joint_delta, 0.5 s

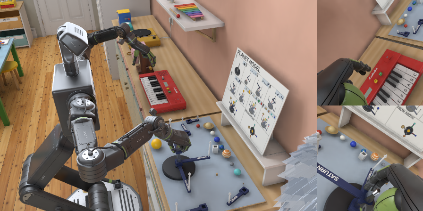R joints 73 89 -75 127 69 -54 46, 413 -324 903, 1 15 -99, 100 3 1, 22, tips 15 28 125, 24 65 125, 6 65 125, -10 43 56, -22 42 51. L joints 106 85 -82 124 95 -74 16, 392 310 1025, 0 0 -100, -90 43 0, 96, tips 15 12 123, 24 -105 124, 6 -106 125, -10 -40 66, -22 -39 60. Torso joints 344. Base. Camera 137 -1320 1802, 17 82 -54, 97 -23 -5

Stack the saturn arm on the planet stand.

R432530444425641706391485t501526491i498487496m500485494r500500500l501499501 Lt500500500i499500500m500500500r500500501l500500500 B500500500
